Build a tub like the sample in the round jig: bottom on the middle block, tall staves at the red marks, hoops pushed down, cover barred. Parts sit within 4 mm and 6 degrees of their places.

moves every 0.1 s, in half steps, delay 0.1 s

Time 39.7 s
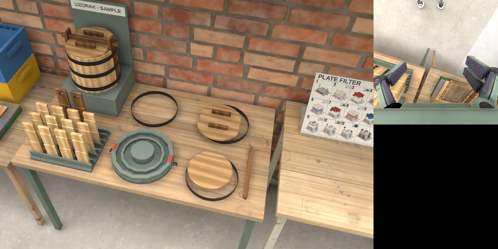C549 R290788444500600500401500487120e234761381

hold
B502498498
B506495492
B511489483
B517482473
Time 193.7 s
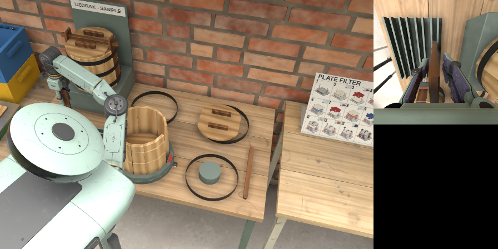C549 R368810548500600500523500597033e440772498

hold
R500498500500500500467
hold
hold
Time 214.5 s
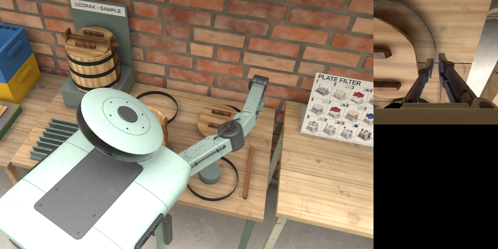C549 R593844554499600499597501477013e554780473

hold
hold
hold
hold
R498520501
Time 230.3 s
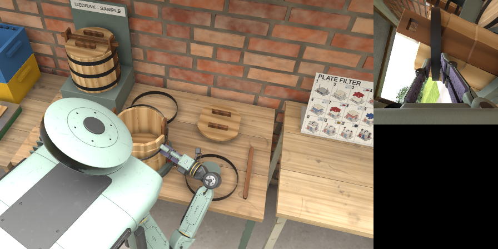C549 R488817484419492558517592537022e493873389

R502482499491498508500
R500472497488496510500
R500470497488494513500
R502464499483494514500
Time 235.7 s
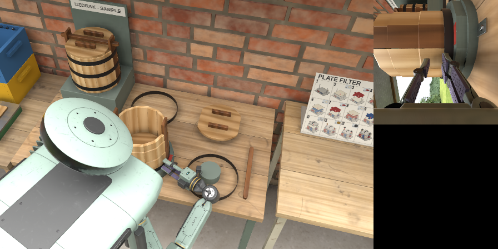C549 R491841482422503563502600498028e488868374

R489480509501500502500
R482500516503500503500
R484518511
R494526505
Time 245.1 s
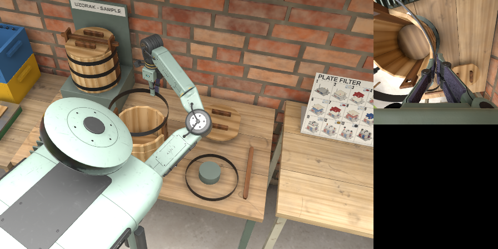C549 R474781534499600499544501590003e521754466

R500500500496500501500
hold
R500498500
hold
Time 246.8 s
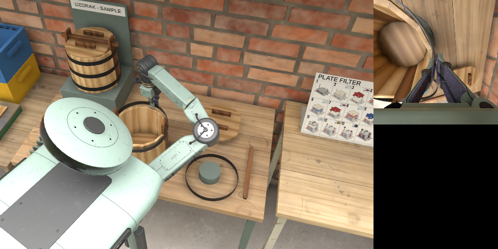C549 R473798533507599514544485589003e528760460

R494498487516500494500
R492500488516500494510
hold
R499500496502500499500
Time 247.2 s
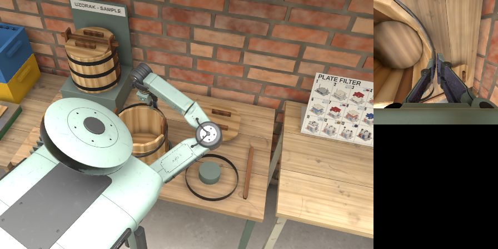C549 R472798530512596527542471586007e531760456

R500500500
R500496500498500501520
R499476493
R498454483500502503500
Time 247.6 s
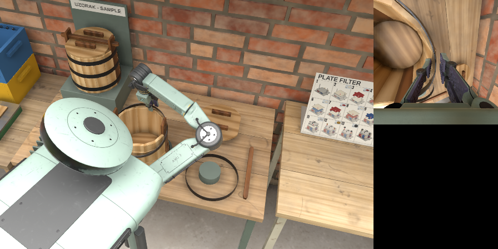C549 R472798530512596526542471586022e531759455

R505438469497508518500
R517434459494516536500
R549446458492524555500
R577462463489528564500
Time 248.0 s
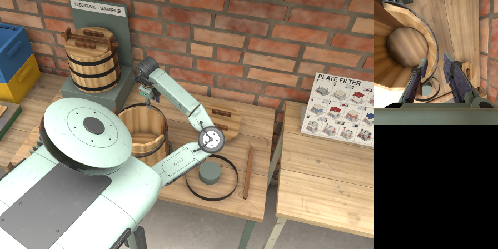C549 R474785524498597524552480583036e533759450

R606480473489528567500
R616492479489526564500
R608498473491528566500
R584498462490530569500
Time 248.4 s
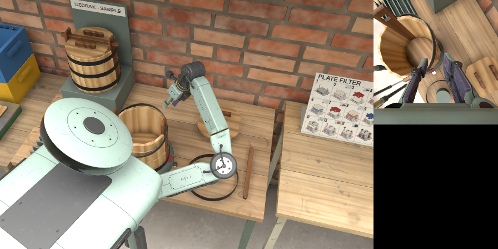C549 R495781518458588522568515571036e543776435

R550496444490530569500
R518496426489530570500
R483500409490530569500
R461504396489530570500
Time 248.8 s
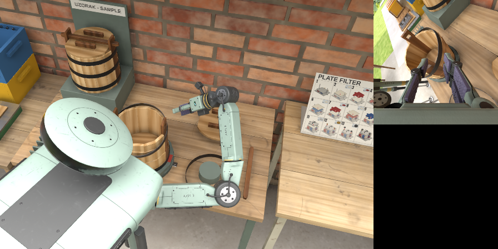C549 R503781505426561530565553554036e547797419

R458520399490528569500
R467542410489526567500
R484576429491524560500
R496604443493522556500
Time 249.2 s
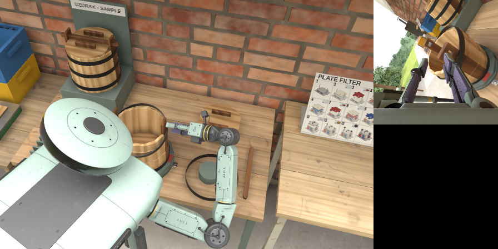C549 R496786486414524544543582538036e539826394

R505618456493520551500
R507614471492516543500
R491584492493510529500
R475548511496506514500
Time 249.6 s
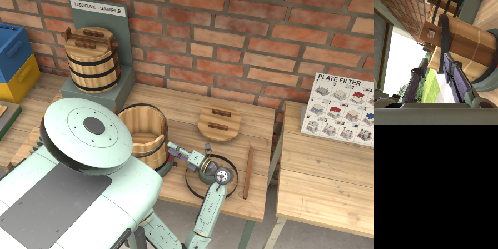C549 R497809478417496556516594531036e510860382

R476520512497502503500
R490508506
hold
hold
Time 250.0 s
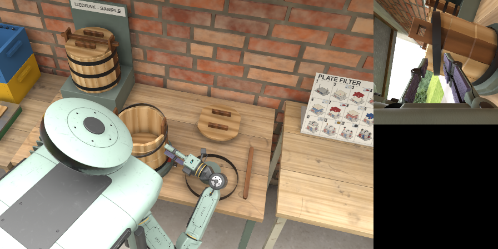C549 R493813480418493558513595530036e500867383

hold
R491502508501500502500
R482506516503500503500
R474506519503500503500
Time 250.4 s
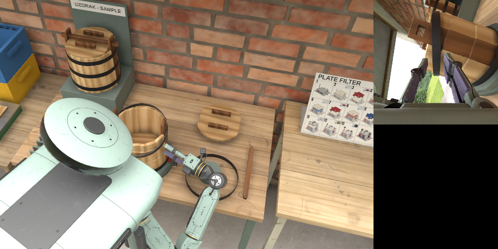C549 R492813481418493557513595530036e500867383

R477502517
R479500513501500502500
R485500510
R492500507
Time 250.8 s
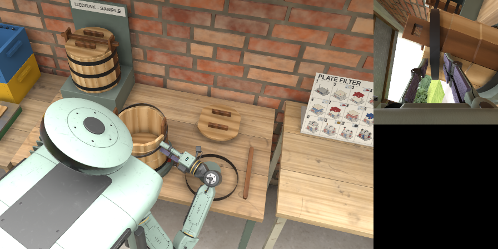C549 R488813484419491557511594531036e498869386

hold
hold
R497500503502500499464
hold
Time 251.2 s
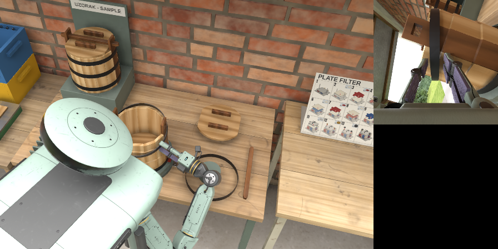C549 R488813485419491557511594531036e498870386

hold
R497498500
hold
hold
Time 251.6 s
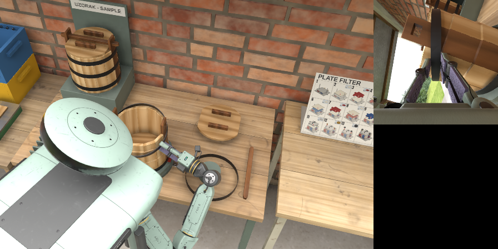C549 R487813485419491558512594531022e498870386

hold
R499492498498498504500
R499484498494496508500
R500476497491496511500
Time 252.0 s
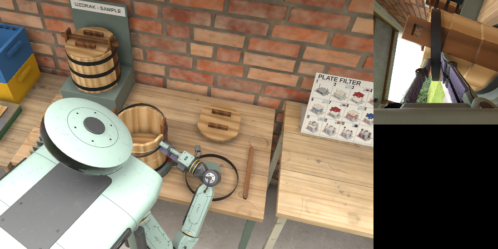C549 R487813485419491557511595530022e498870386

R502474499489496512500
R502470499485498513500
R502468499482500513500
R502466499479500513500
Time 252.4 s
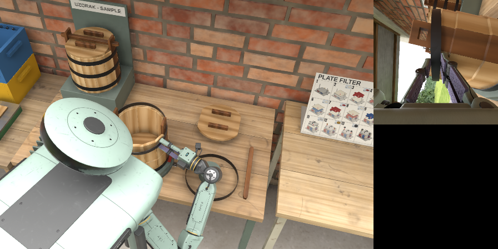C549 R487807484418492557504598520022e504865384

R503468500481500511500
R501468502482498510500
R503468500487498509500
R500470500492500507500
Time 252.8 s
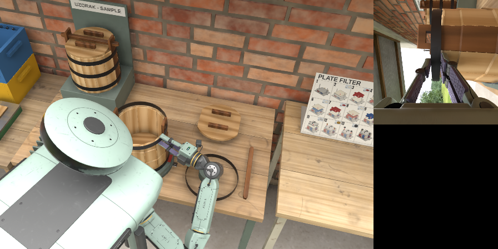C549 R488801484418495557498600505022e512858381

R500472500
R500482500
hold
hold
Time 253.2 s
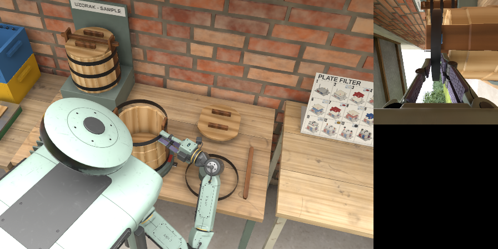C549 R488796484418496557497600502022e516853380

R500498500
R500498500503500503500
hold
R500498500
hold
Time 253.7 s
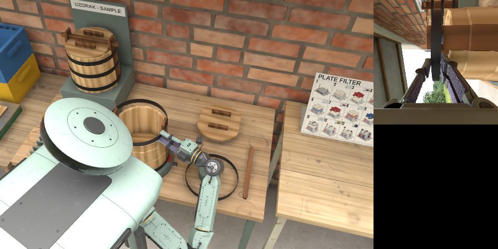C549 R488796485418495557496600503022e516854381

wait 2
R499506498501508502500
R496514498501514502500
R496522498501512502500
R497530500
